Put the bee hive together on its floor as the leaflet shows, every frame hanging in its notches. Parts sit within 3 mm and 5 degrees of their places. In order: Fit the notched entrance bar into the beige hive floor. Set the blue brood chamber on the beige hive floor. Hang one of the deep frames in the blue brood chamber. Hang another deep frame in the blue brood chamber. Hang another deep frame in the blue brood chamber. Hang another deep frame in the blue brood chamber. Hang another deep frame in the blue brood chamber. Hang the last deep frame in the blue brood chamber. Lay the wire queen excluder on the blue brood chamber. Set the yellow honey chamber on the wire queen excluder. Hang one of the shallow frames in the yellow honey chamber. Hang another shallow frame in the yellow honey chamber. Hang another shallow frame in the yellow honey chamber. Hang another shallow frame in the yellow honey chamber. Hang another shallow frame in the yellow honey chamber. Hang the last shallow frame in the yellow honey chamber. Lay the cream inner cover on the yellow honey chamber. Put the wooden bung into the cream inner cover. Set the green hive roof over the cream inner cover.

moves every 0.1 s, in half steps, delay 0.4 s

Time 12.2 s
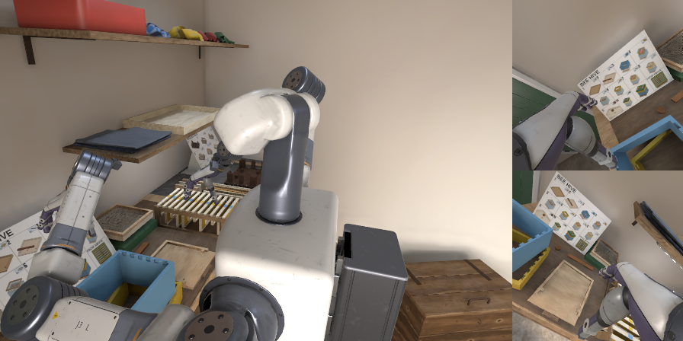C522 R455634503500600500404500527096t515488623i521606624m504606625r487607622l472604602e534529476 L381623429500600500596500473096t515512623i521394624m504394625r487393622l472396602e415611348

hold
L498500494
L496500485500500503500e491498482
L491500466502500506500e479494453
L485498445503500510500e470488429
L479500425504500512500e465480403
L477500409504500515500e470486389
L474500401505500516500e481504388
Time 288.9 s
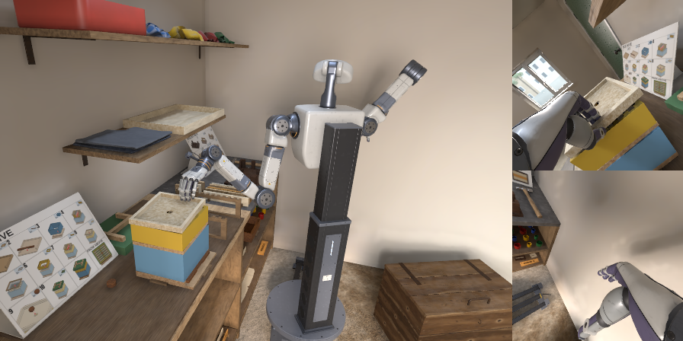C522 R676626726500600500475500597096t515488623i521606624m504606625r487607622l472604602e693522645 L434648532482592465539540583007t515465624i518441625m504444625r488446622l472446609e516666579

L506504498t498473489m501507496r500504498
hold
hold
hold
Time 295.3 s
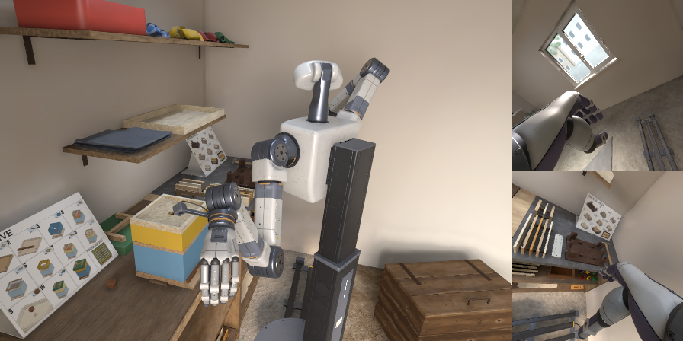C522 R578626675500600500430500572096t515488623i521606624m504606625r487607622l472604602e633522613 L480624374502592460498540592023t515473624i521434626m504434625r487434622l472432609e514657447

hold
hold
hold
L494504502500504500500t500510500i500490500m500490500r500490500l500490500
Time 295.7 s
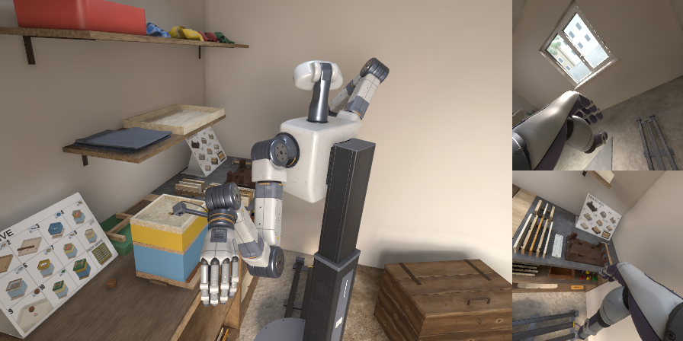C522 R578626675500600500430500572096t515488623i521606624m504606625r487607622l472604602e633522613 L480624374502592460498540592023t515473624i521434626m504434625r487434622l472432609e514657447

L487508510502508499500
L479514522502516496500
L471518531501524494500
L458526538501530494500
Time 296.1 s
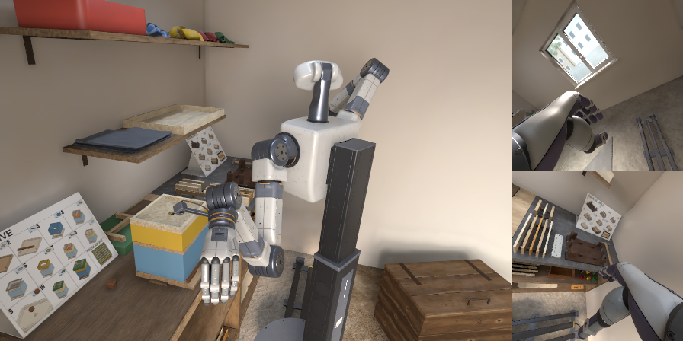C522 R579626675500600500430500572096t515488623i521606624m504606625r487607622l472604602e633522613 L480624374502592460498540592023t515473624i521434626m504434625r487434622l472432609e514657447

L452530542502534493500
L449532545504536492500
L452530545504538492500
L450530546504538495500e521508517
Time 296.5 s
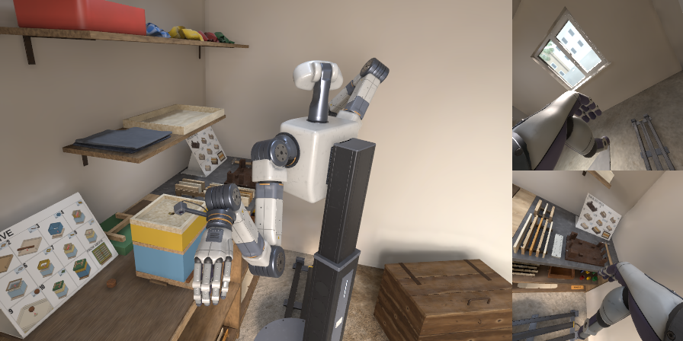C522 R578626675500600500430500572096t515488623i521606624m504606625r487607622l472604602e633522613 L476626378499592461509539592042t514482624i521425626m504424625r487424622l472422609e515659450

L452532545504536495500
L452530545502536493500
L450530546502538493500
L448530548502538493500
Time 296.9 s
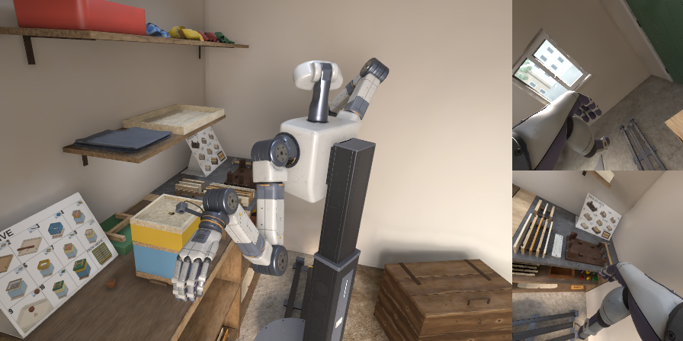C522 R578626675500600500430500572096t515488623i521606624m504606625r487607622l472604602e633522613 L465633388495593463535536586043t514482624i521424626m504424625r487424622l472422609e518662455

L451532548504536492500
L451532548504536492500
L451530548504538495500
L451530548504538495500
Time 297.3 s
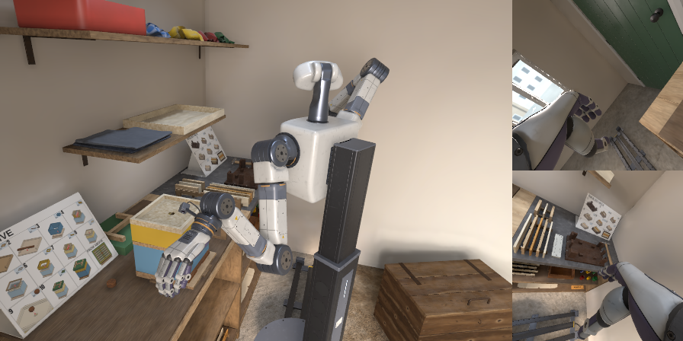C522 R579626675500600500430500572096t515488623i521606624m504606625r487607622l472604602e633522613 L454640398490594467559532574043t514482624i521424626m504424625r487424622l472422609e521663458

L451530548502536493500
L451530548502536493500
L451530548502536493500
L451530551502538493500
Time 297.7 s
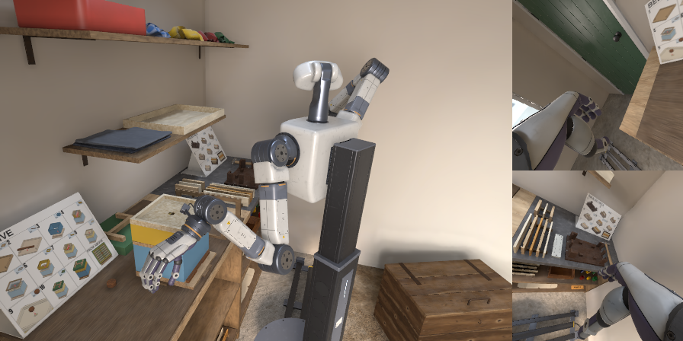C522 R578626675500600500430500572096t515488623i521606624m504606625r487607622l472604602e633522613 L443646408487595472579527555043t514482624i521424626m504424625r487424622l472422609e523663459

L451532551502538493500
L451532551502538493500
L451532551504538492500
L450530549504536495500
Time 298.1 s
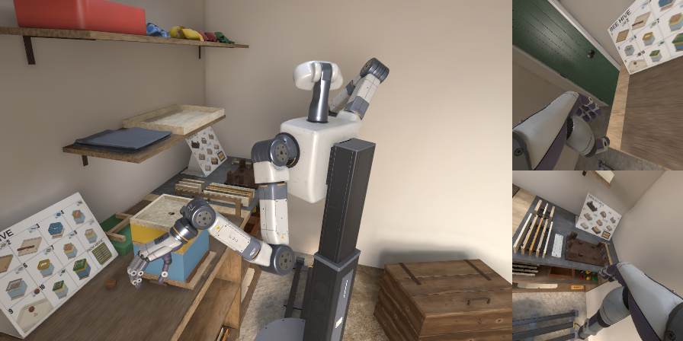C522 R578626675500600500430500572096t515488623i521606624m504606625r487607622l472604602e633522613 L432653419486596477592521532043t514482624i521424626m504424625r487424622l472422609e522662457

L450530549504536495500
L451532551502536493500
L449532552502538493500
L451532551502536493500
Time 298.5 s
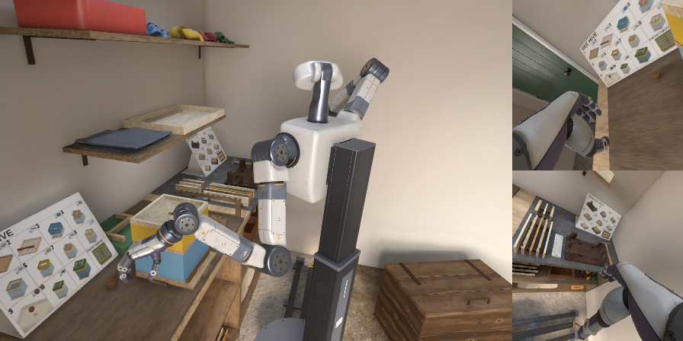C522 R578626675500600500430500572096t515488623i521606624m504606625r487607622l472604602e633522613 L422659429486597482598516508043t514482624i521424626m504424625r487424622l472422609e518661454

L450532549502536493500
L448532551505538494500
L448534551505538494500
L451534551502536493500e441488503
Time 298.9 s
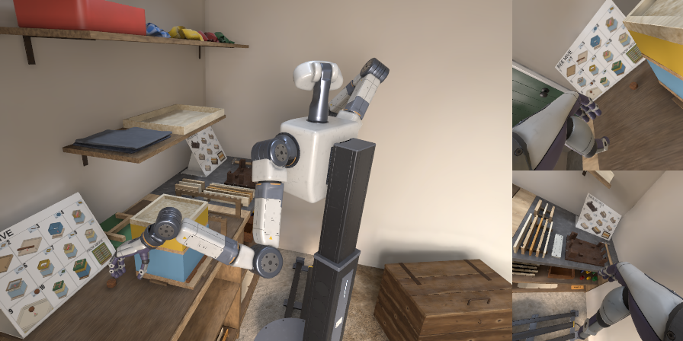C522 R578626675500600500430500572096t515488623i521606624m504606625r487607622l472604602e633522613 L410667442487599489597510477043t514482624i521424626m504424625r487424622l472422609e511659450

L451536551502536493500
L451538551502536493500
L450540549502536493500
L451544548502536493500
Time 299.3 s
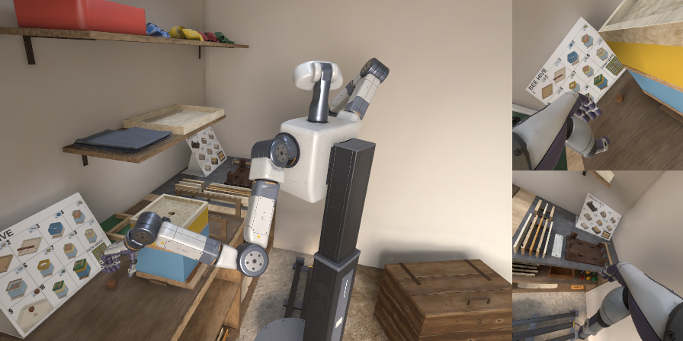C522 R578626675500600500430500572096t515488623i521606624m504606625r487607622l472604602e633522613 L399674452491599494587505452043t514482624i521424626m504424625r487424622l472422609e499655447

L454550546504536495500
L464550538502530496500
L472546529502524496500
L482534519500516497500
